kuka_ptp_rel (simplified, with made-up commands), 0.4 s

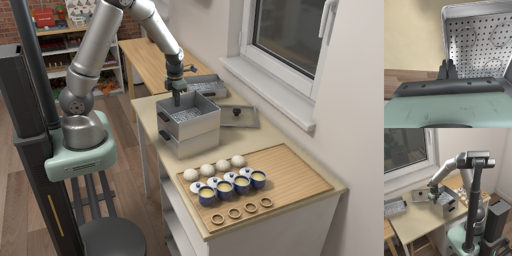R joints 5 24 25 123 -17 36 23, 441 119 148, 1 0 -100, 16 -99 0, 3. Torso joints 494. Base. Camera 52 -1066 837, 30 78 -55, 93 -37 -1

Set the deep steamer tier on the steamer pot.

PTP_REL {A1 0.81, A2 0.71, A3 0.46, A4 -0.37, A5 0.82, A6 0.16, A7 -1.07}
GRIP(42.9)
